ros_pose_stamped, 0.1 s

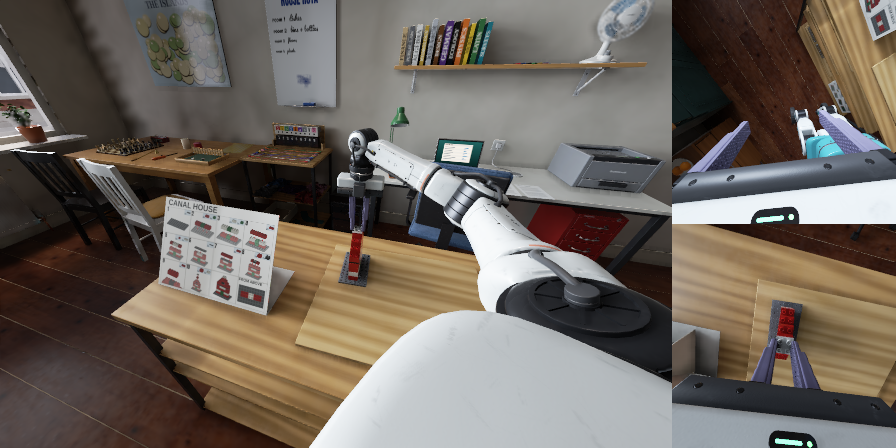R 464 -567 200, 0 0 -100, -88 -47 0, 25. L 358 257 494, 0 0 -100, 0 -100 0, 128. Base. Head -49 33. Camera 128 -67 596, 55 -64 -55, -76 -65 0
right_pose: {position: {x: 0.4637, y: -0.5670, z: 0.2003}, orientation: {x: 0.859, y: -0.513, z: 0.001, w: 0.001}}
right_gripper: {position: 0.0246}
left_pose: {position: {x: 0.3584, y: 0.2571, z: 0.4938}, orientation: {x: 1.000, y: 0.001, z: 0.000, w: 0.000}}
left_gripper: {position: 0.1280}
base: {forward: 0.0000, left: 0.0000, turn_left: 0.000}
head: {pan: -0.861, tilt: 0.578}

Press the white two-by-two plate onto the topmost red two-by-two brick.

right_pose: {position: {x: 0.4630, y: -0.5676, z: 0.1991}, orientation: {x: 0.858, y: -0.513, z: 0.001, w: 0.001}}
right_gripper: {position: 0.0000}
left_pose: {position: {x: 0.3585, y: 0.2569, z: 0.4937}, orientation: {x: 1.000, y: 0.001, z: 0.000, w: 0.000}}
base: {forward: -0.0001, left: 0.0000, turn_left: 0.000}
head: {pan: -0.859, tilt: 0.577}
